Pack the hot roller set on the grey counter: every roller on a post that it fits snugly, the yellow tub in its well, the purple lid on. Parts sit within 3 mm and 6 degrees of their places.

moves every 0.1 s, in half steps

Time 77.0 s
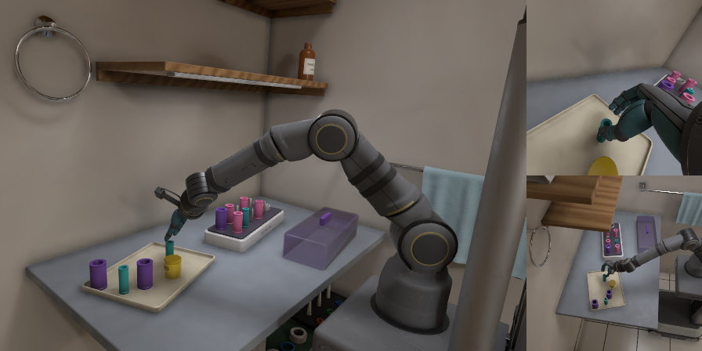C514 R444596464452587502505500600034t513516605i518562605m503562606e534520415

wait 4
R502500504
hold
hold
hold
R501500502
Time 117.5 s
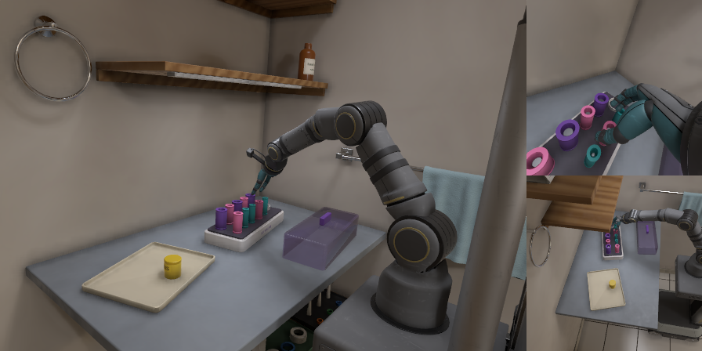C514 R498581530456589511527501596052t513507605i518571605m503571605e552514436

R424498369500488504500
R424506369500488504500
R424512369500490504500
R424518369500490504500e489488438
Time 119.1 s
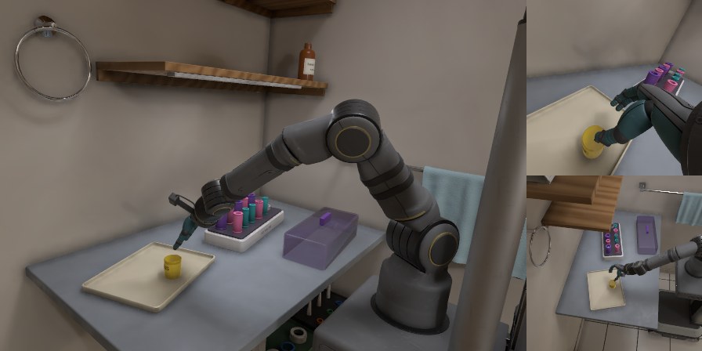C514 R453597453448585503505500600053t513507605i518572605m503572605e538516397

R482524471499496503500
R490516485
hold
R500502500
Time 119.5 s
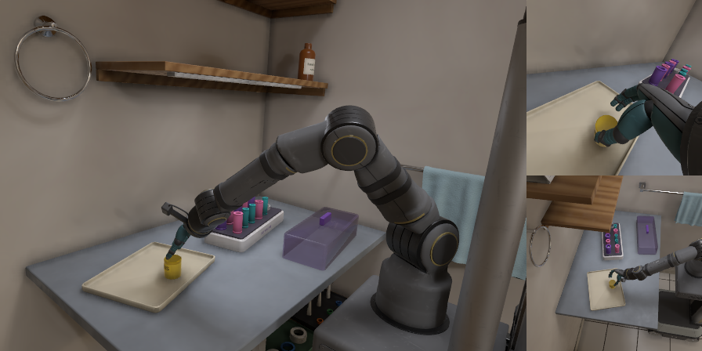C514 R450600449447585502503500600053t513507605i518572605m503572605e536518395

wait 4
R502498504
hold
hold
R502512504
R502524504t500502500i500498500m500497500
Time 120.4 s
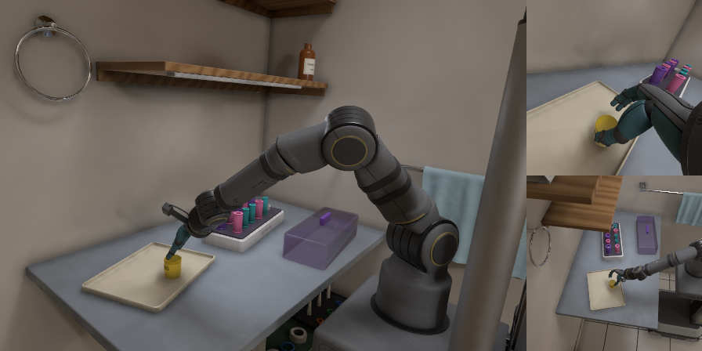C514 R450601449447585502503500600052t513507605i518572605m503572605e536519395

R501534502t500504500i500495500m500495500
R499538503m500495500
R501534502t500504500i500495500m500495500
R501530502t500504500i500495500m500495500
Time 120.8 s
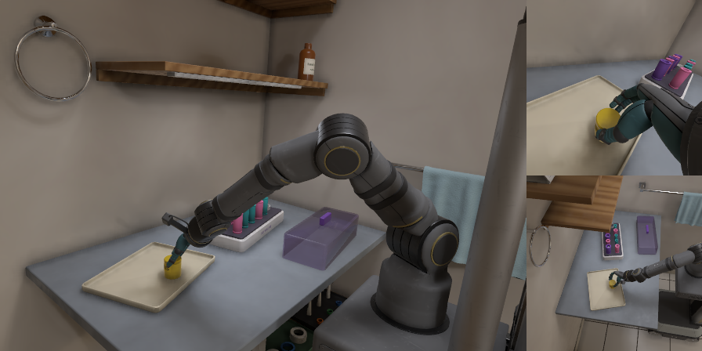C514 R450606449447585502503500600042t513511605i518566605m503566605e534522393

R501520502t500504500i500495500m500495500
Rt499504500i500495500m500495500
R501504502t499501500i500499500m500499500
Rt500505499i500497499
Rt500510498i499495499m500498499
Rt500512498i499493499m500497499
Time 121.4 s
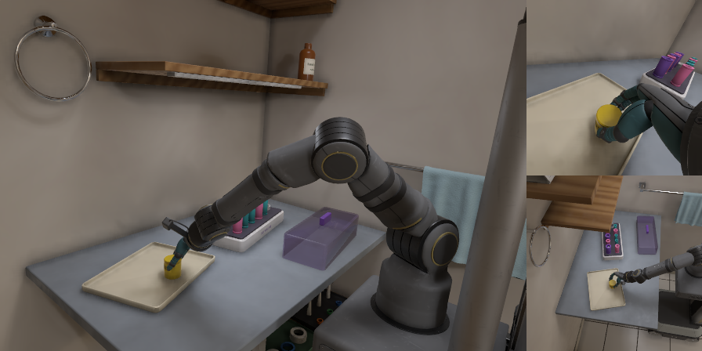C514 R450608449447585502503500600037t513513605i518563605m503563605e532524392

R501490502t500510499
R501470502t500511499i500492499m500495499e515478519
R503440510500502500500e530462529
R511410524500504500500t501511498
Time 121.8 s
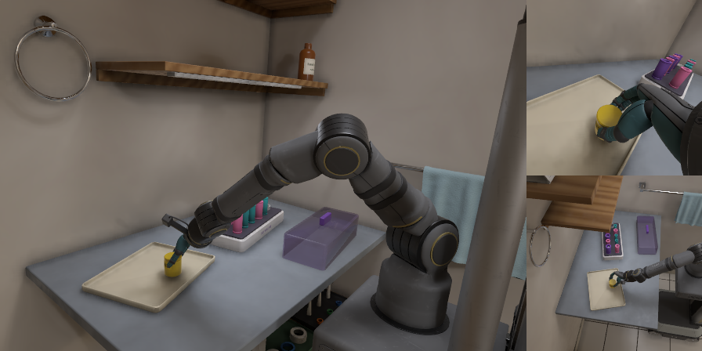C514 R450605449447585502503500600036t513514605i518562605m503562605e534521394

R523394547500508500500
R537392571500510500500
R548404592500514500500
R557420608500516500500
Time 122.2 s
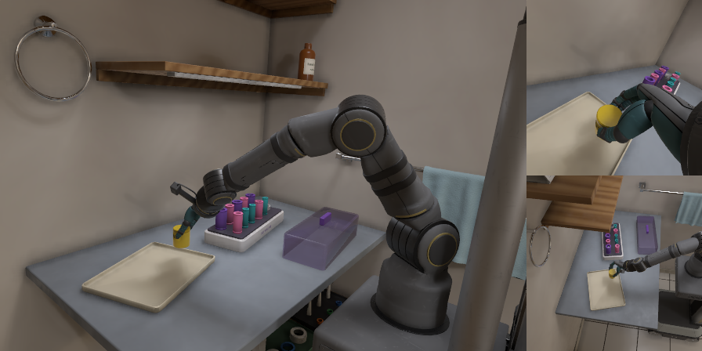C514 R455589458447585504508500600036t513514604i518562605m503562605e542513401

R562434617500518500500
R565444624500520500500
R566454626500520500500
R566460628500520500500
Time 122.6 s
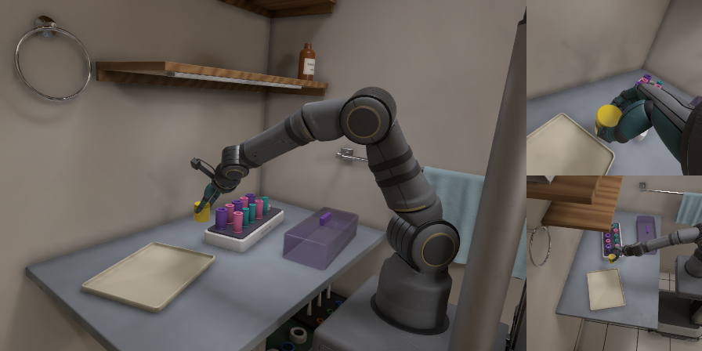C514 R465579477448585510518500598036t513514604i518562605m503562605e547509408

R568468629500520500500
R567472632500520500500
R569478631500522500500
R567482632500522500500
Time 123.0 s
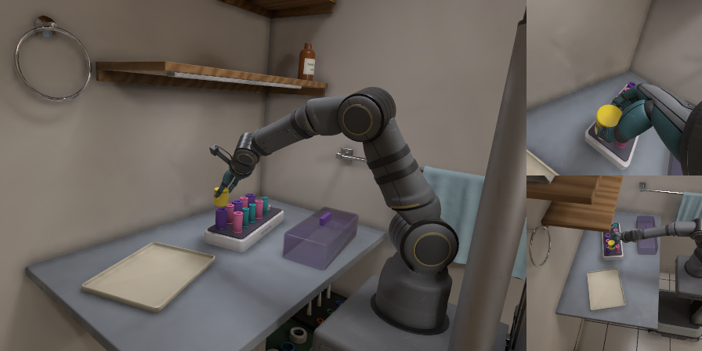C514 R475574498449585515529500596036t513514604i518562605m503562605e548509415

R569488631500522500500
R570492633501520502500
R570496633501520502500
R568500634503520501500
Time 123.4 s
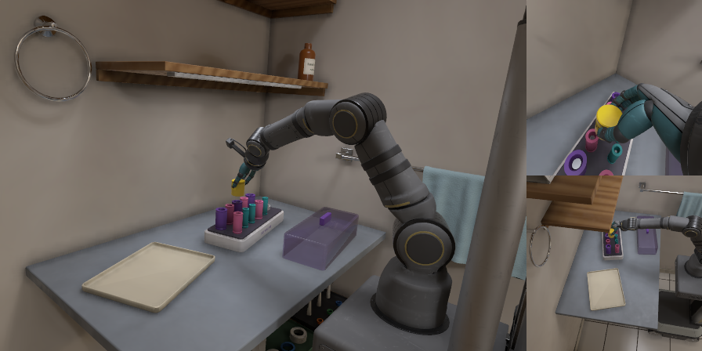C514 R486573519451585521540500592036t513514604i518562605m503562605e547512424

R567504632502522499500
R567510632500522500500
R568516629500520500500
R567526627501520502500
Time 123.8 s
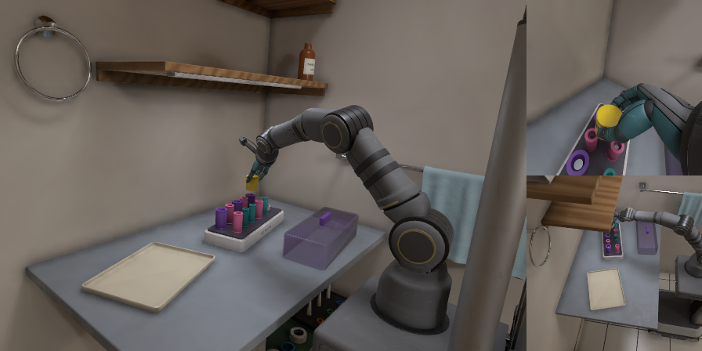C514 R497574540454585526550500586036t513514604i518562605m503562605e545520437

R562536617501518502500
R553550601501516502500
R540560574500512500500
R525568546
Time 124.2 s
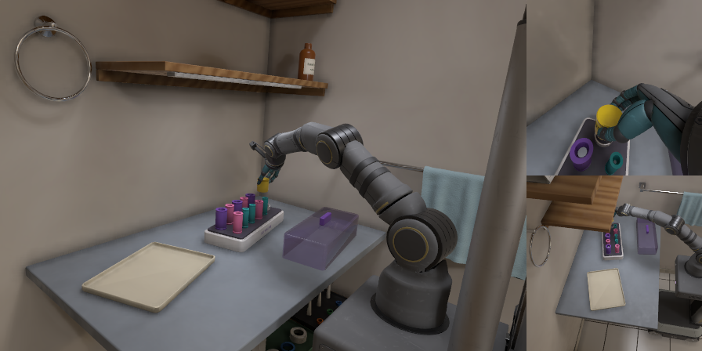C514 R506581557456585530558500582036t513514604i518562605m503562605e545531450

R512566521
R505558509
R501542502
hold
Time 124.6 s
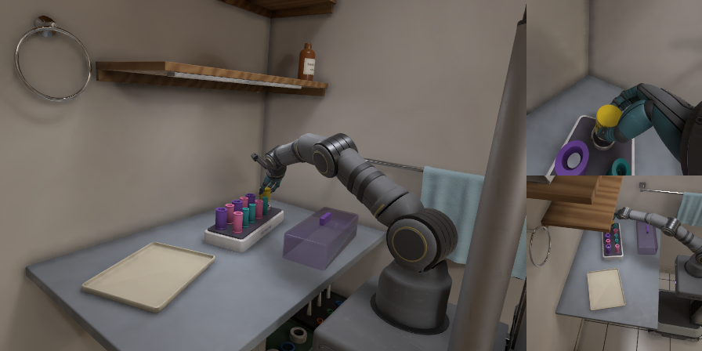C514 R507591560457585531559500581036t513514604i518562605m503562605e544536452

hold
hold
R500500500
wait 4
R499500498
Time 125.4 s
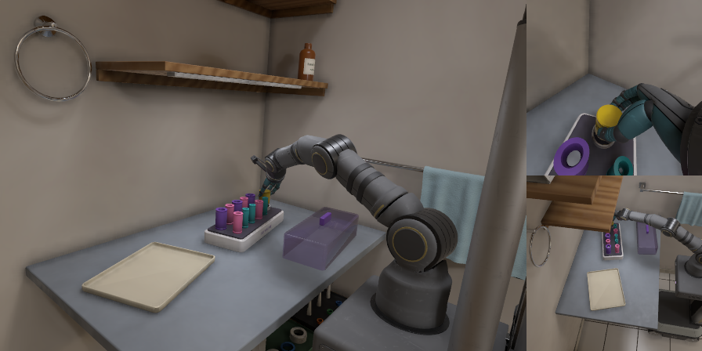C514 R507592560457585531559500581036t513514604i518562605m503562605e544536452

hold
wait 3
R500500500
R501504502496500497500
R501510502495500496500
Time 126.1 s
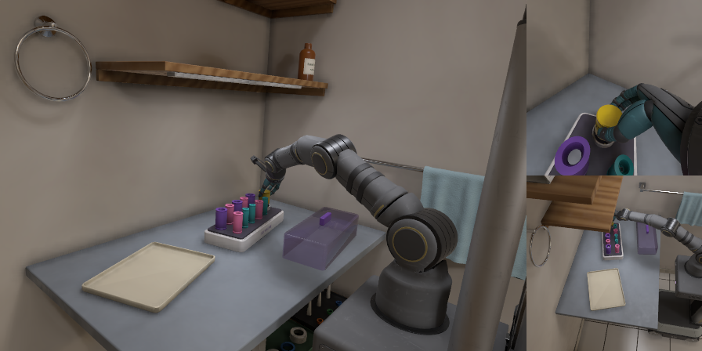C514 R507593560457585531559500581036t513514604i518562605m503562605e543536452

R501514502494500494500
R500514500
R500514500
R500514500
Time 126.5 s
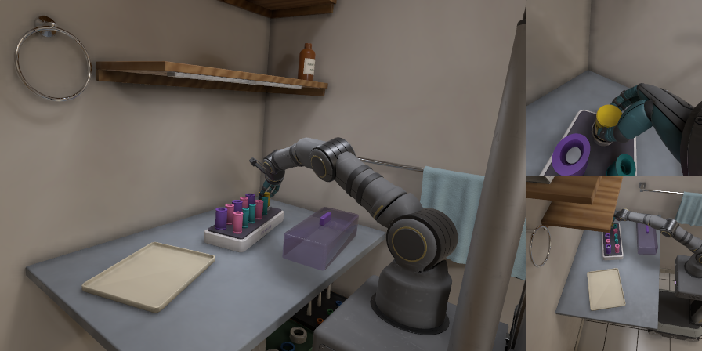C514 R507595560459587529559501581036t513514604i518562605m503562605e543538454

R500514500
R500514500
R500512500
hold
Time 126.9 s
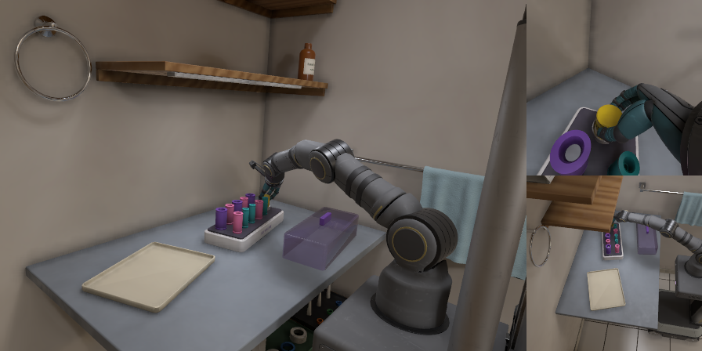C514 R507597560459587529559501581036t513513604i518562605m503562605e543540454

hold
hold
Rt501508499i499495499m500497499
R501498502t500502500i500498500m500499500
R501496502t500499500i500501500m500501500
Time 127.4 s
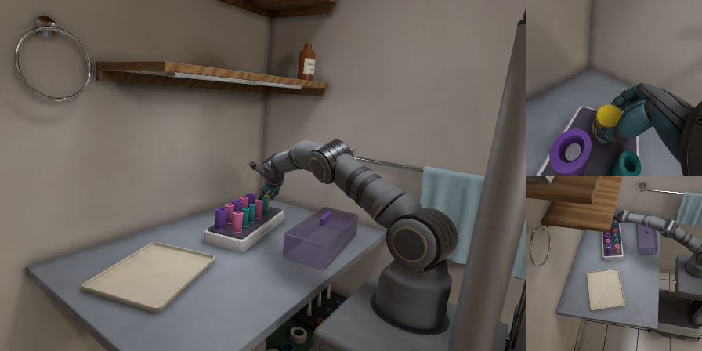C514 R507598560459587529559501581037t513513604i518563605m503562605e543540454

R500492500t500499500i500502500m500502500
R502474499t500499500i500502500m500502500
R506454494t500501500i501500500m500501500
R523436476t500496500i500503500m500503500
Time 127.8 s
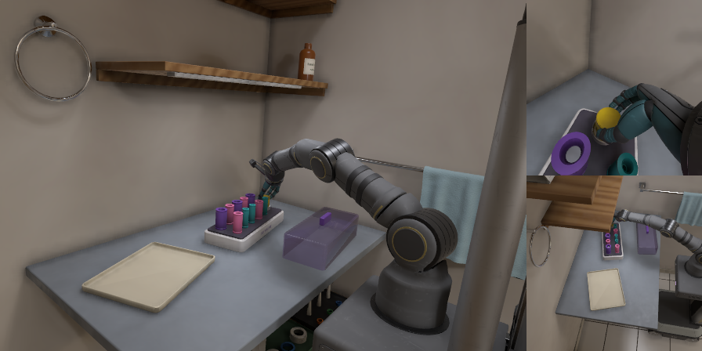C514 R507595560459587529559501581041t513511604i518564606m503564605e543538453

R544428455499498498500t500491500i500510500m500510500
R567434431498496496500t500486500i499515500m500515500
R586446415497494495500t500484500i500517500m500518500e550386425
R595464403494494494500t500488499i500512499m501514500
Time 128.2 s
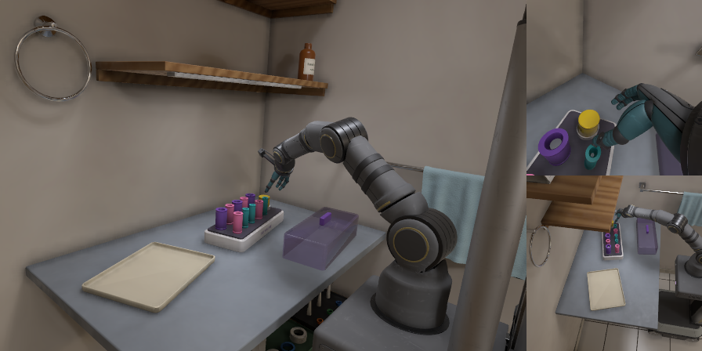C514 R516584551460587528558500582069t513498605i518580606m503579606e548523444

R597476399494494494500i500507499
R598484396494494494500
R599492398496494493500
R600498400496494493500
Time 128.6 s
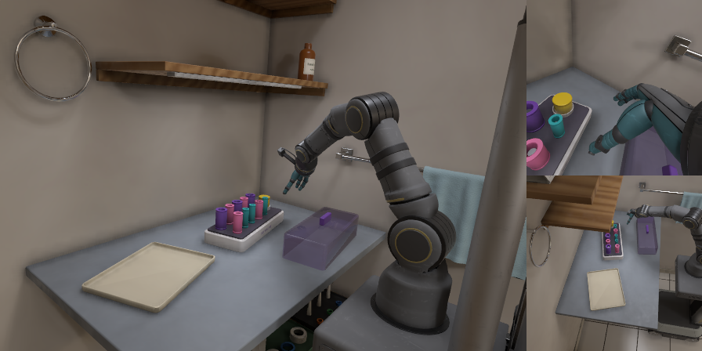C514 R532581535462589525555500584081t513492604i518587605m504587605e558509431

R597504402496494493500
R592508409495494496500
R582514416495496496500
R569518430495496496500
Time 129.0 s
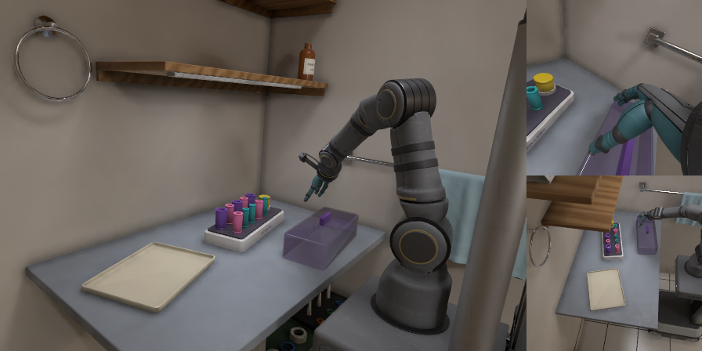C514 R546581520463590523552500585081t513492604i518587605m504587605e569502420

R557522442
R542524456498498496500
R528524469
R515518482499498498500
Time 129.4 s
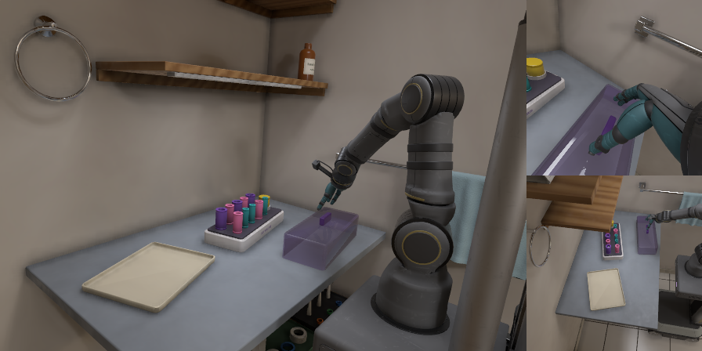C514 R555585512465591521551500586081t513492604i518587605m504587605e578501415

hold
hold
hold
hold
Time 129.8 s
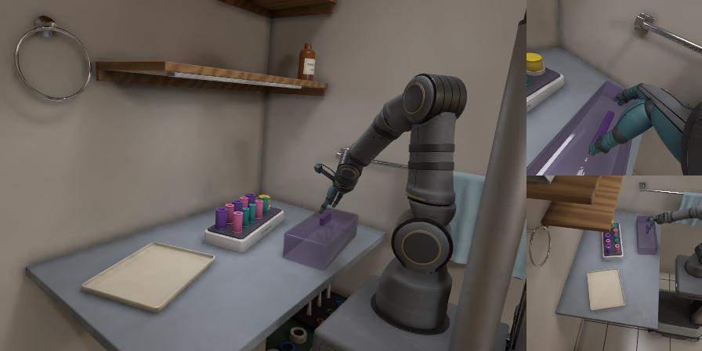C514 R555586511465591521551500586081t513492604i518587605m504587605e578501415

R499512503
R499524503t500506501i500497501m500498500
R498534501t500508501i500495501m500496500
R498538501i500496500m500495500
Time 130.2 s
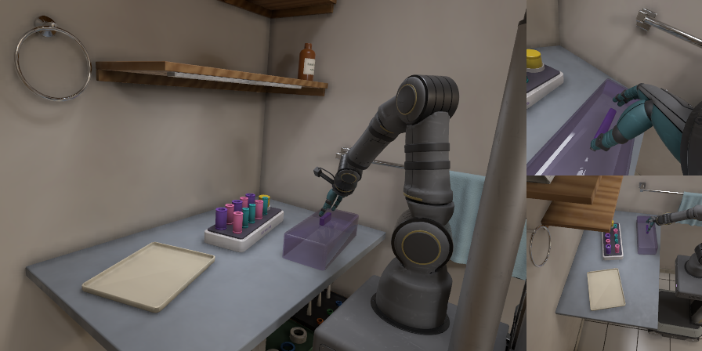C514 R555590511465591521551500586073t513498605i518583606m504584605e576501416

R498536501t500505500i500497500m500495500
R500532500t499504500i500497500m500495500
R500522500t499499500i500496500m500495500
Rm499500500
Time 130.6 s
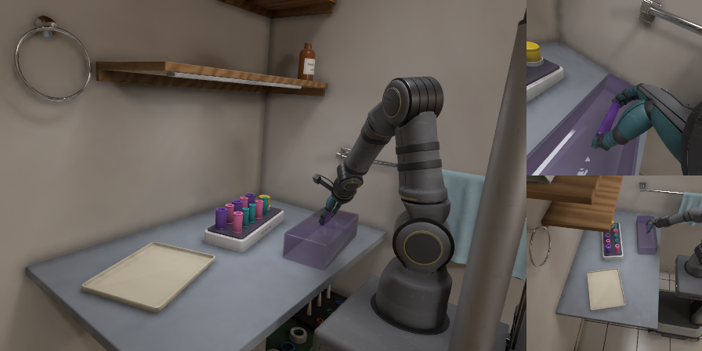C514 R555594511465591521551500586069t513499605i518580606m504580605e570502418

Rt500509501m500498500
Rt501520500i499494501m500496500
Rt502527499i499489502m500493500
Rt501523499i499487502m500492500
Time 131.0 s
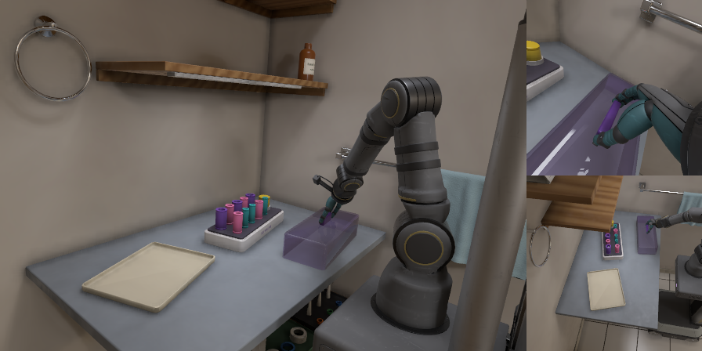C514 R555595511465591521551500586065t513503605i518580606m503580605e569502419

Ri499485501m500491500
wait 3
R498502501
hold
hold
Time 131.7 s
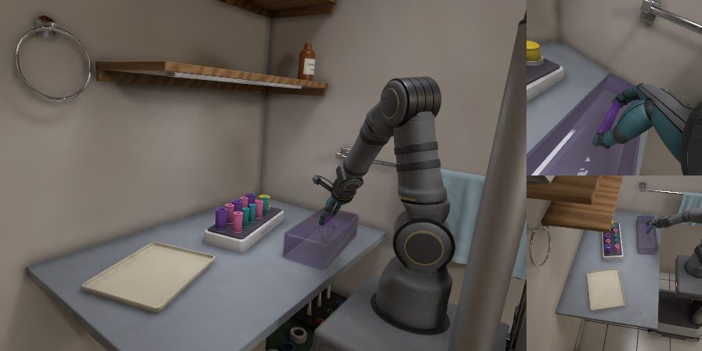C514 R555595511465591521551500586065t513502605i517579606m503580606e569502419

hold
hold
R499482503
R497456504
R484420509
